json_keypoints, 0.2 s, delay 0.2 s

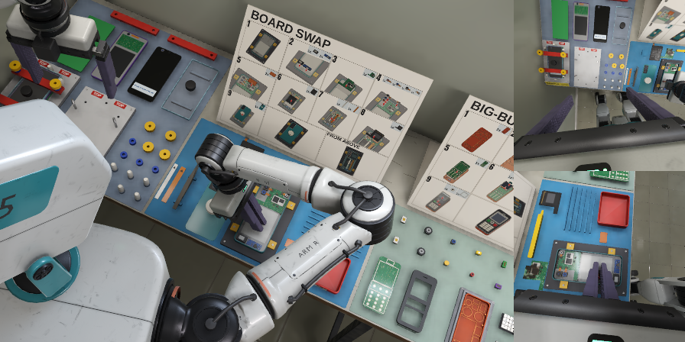R 343 -276 879, -11 -40 -91, -97 26 0, 6. L 428 105 1168, 0 0 -100, 0 -100 0, 128. Base. Camera -85 -278 2031, 43 2 -90, 20 -98 7
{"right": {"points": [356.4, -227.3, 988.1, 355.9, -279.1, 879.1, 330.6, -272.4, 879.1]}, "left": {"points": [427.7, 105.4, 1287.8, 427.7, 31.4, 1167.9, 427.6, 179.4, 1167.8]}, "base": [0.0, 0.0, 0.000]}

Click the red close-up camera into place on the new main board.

{"right": {"points": [356.4, -227.2, 995.2, 356.3, -279.2, 886.2, 330.2, -272.2, 886.2]}, "left": {"points": [427.6, 105.2, 1287.5, 427.6, 31.2, 1167.6, 427.6, 179.2, 1167.5]}}
